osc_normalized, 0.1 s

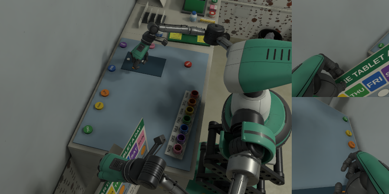R 599 -261 76, -1 1 -100, 49 87 0, 16, tips 17 25 106, 18 69 107, 6 43 74, -10 40 66, -22 39 59. L 495 461 365, 14 -2 -99, -97 20 -14, 0, tips 14 -39 124, 23 -53 125, 5 -53 124, -10 -43 56, -22 -42 51. Base. Camera 335 755 1172, 13 -59 -79, -97 -25 2

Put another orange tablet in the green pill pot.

[0.081, -0.056, -0.034, -0.011, 0.001, -0.062, 0.67, 0.000, 0.000, 0.000, 0.000, 0.000, 0.000, 0.000, 0.000, 0.000, 0.000, 0.000, 0.000, 0.000, 0.000, 0.000, 0.000, 0.000, 0.000, 0.000, 0.000, 0.000, 1.00, 0.000, 0.000, 0.000, 0.000, 0.000, 0.000, 0.000, 0.000, 0.000, 0.000, 0.000, 0.000, 0.000, 0.000, 0.000, 0.000, 0.000, 0.000]
